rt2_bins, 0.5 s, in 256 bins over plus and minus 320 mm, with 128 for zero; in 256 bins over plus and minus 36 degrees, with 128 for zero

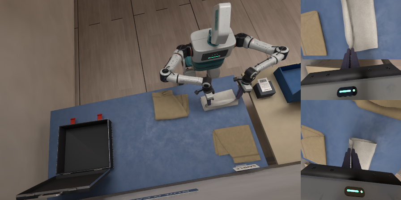R 494 -115 87, 29 14 -94, -95 -1 -30, 4. L 488 115 94, 30 -14 -94, -95 -1 -30, 4. Base. Camera 971 -492 1556, -38 -5 -92, 15 98 -12

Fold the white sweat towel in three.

0 114 128 120 128 103 128 255 113 128 119 129 103 127 255 128 128 128
